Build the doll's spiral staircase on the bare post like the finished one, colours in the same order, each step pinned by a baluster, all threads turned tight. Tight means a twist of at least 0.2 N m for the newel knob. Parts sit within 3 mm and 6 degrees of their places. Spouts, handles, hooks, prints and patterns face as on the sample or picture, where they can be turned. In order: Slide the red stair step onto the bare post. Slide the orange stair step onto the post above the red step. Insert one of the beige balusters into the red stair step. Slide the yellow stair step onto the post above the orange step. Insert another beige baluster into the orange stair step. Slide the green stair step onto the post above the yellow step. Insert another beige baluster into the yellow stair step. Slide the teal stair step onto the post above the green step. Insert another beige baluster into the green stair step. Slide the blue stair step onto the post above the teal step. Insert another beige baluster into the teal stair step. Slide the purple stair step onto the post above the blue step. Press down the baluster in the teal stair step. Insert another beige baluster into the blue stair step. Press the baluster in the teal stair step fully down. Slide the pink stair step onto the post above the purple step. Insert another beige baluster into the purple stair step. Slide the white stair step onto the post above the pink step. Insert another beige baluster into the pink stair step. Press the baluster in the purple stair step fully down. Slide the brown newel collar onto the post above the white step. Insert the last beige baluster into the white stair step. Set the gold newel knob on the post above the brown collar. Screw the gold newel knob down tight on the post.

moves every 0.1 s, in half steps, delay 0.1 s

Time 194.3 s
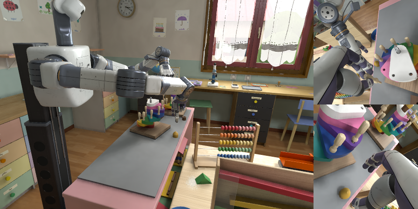C518 R528603495499600500495500600067t515506624i524588626m506588626r490541566l479539560e479538413 L510566525501600498478502598005t515462624i524442625m506443625r490459557l479459552e458559599

R503550492 L491514471
R501526498 L495512490
R499508502 L498506499498500499500
hold
hold
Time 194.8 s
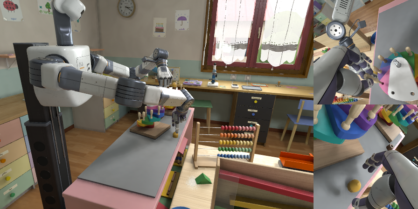C518 R528613493499600500495500600067t515506624i524588626m506588626r490541566l479539560e478543414 L508569520501600498478503598005t515462624i524442625m506443625r490458556l478458551e459561598

hold
L500504500t500489497r500499500
L499506502497500501500
L499512502496500501500
L501516503496500501500
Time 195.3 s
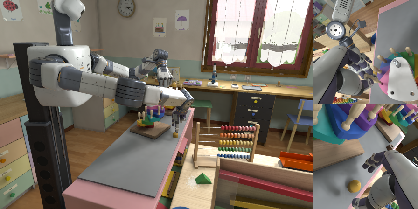C518 R528613493499600500495500600067t515506624i524588626m506588626r490541566l479539560e478542414 L508570520500600496478504597005t515462625i524442625m506443625r490457556l478458551e458562598

L501520503
L502520501
L500520500
L500522500
L500522500
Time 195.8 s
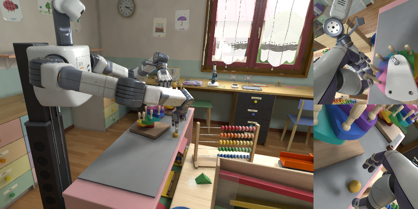C518 R528613493500600500495500600067t515506624i524588626m506588626r490541566l479539560e478542414 L508574520501600495478505597003t513461624i524442626m506445624r490457556l478458551e456564599

L500514500i498508497m500502499
L500508500
hold
hold
L500502500t504491497m501500501
L500500500
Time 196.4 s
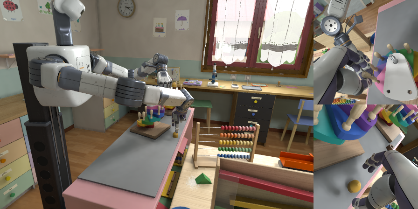C518 R528613493500600500495500600067t515506624i524588626m506588626r490541566l479539560e478542414 L508575520501600495478505597002t513461624i524441626m506446624r490457556l478458551e455565599

L499500502
L497500503
L496500505
L498500506
hold
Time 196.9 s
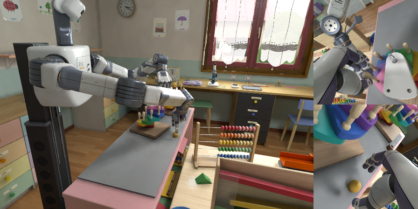C518 R528613494499600500495500600067t515506624i524588626m506588626r490541566l479539560e478542414 L508575521500600495478505597002t514461624i524441626m506447624r490457556l478458551e455565600

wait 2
Lt502495498i499505498
Lt500499500i500501500
L500502500500502500500t500502500i500498500m500498500
Lt500504500i500496500m500495500
Lt500510500i500492500m500489501r500501502l500501501
L500496500500502500500t501509500i499492499m500488501r500502504l501503503
L500480500t501506500i499498500m500492501r500501503l500501504
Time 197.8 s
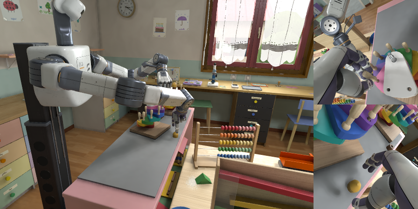C518 R528613494499600500495500600067t515506624i524588626m506588626r490541566l479539560e478542414 L508575521500600495479505598016t514468624i525434626m506439624r490458557l478459551e455565600

L501460498500500500500i499502500m500498501r500501506l500501503
L501450492502498501500i500503500l500499504
L502454484504500501500m500501500r500501505l501501505
L504476472508500501500r500500502
L506500466508500501500r500500502
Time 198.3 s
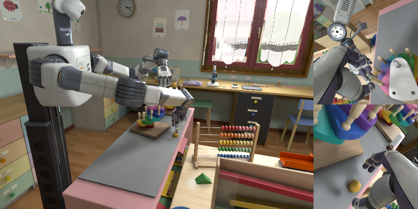C518 R528613494499600500495500600067t515506624i524588626m506588626r490541566l479539560e478542414 L508566519500600497479503598022t515471624i524435625m506435625r490460564l479460558e461560596

L504520478
L502526494
L505534504
L511540506
L512544502502498501500
